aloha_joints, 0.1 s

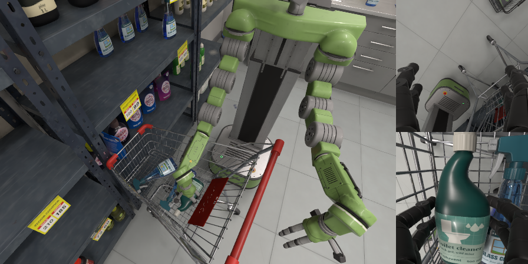R joints -1 51 -8 34 157 93 -113, 644 -165 566, -1 8 -100, -8 -99 -8, 71, tips 19 -44 146, 18 43 147, -18 46 146, -18 -46 147. L joints 10 56 31 22 126 141 -119, 683 307 870, 0 0 -100, 59 -81 0, 126, tips 18 74 147, 18 -74 147, -18 -74 147, -18 74 147. Torso joints 537. Camera 977 15 1622, -56 -24 -79, -43 90 3
[0.183, 0.974, 0.548, 0.392, 2.190, 2.462, -2.079, 1.00, 0.018, 0.074, 0.147, 0.018, -0.074, 0.147, -0.018, -0.074, 0.147, -0.018, 0.074, 0.147, -0.020, 0.897, -0.135, 0.589, 2.741, 1.624, -1.973, 0.57, 0.019, -0.044, 0.146, 0.018, 0.043, 0.147, -0.018, 0.046, 0.146, -0.018, -0.046, 0.147, 0.537]

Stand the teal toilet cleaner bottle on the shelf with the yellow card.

[0.183, 0.971, 0.551, 0.393, 2.190, 2.462, -2.080, 1.00, 0.018, 0.074, 0.147, 0.018, -0.074, 0.147, -0.018, -0.074, 0.147, -0.018, 0.074, 0.147, -0.001, 0.875, -0.057, 0.652, 2.643, 1.857, -2.082, 0.45, 0.018, -0.021, 0.143, 0.018, 0.009, 0.140, -0.018, 0.008, 0.138, -0.018, -0.008, 0.139, 0.537]
